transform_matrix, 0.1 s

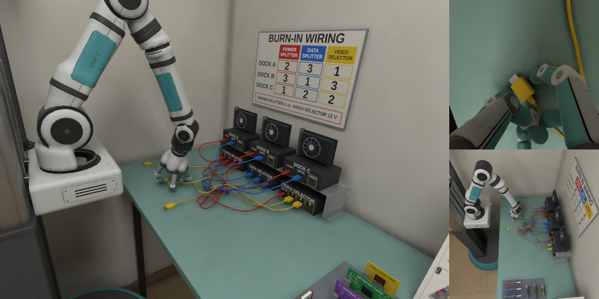R 380 91 816, -11 41 -91, 25 -87 -42, 39, tips 0 28 100, 24 -7 147, 16 22 108, -16 22 108, -24 -7 146. Base. Camera 16 -758 1305, 56 75 -36, 81 -58 6
matrix: 0.962 0.249 -0.110 0.380 0.273 -0.871 0.408 0.091 0.006 -0.423 -0.906 0.816; gripper: 0.039; thumb: 0.000 0.028 0.100; index: 0.024 -0.007 0.147; middle: 0.016 0.022 0.108; ring: -0.016 0.022 0.108; little: -0.024 -0.007 0.146
base: 0.000 0.000 0.000

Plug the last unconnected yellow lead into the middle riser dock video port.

matrix: 0.942 0.306 -0.138 0.382 0.336 -0.853 0.399 0.086 0.004 -0.422 -0.906 0.815; gripper: 0.038
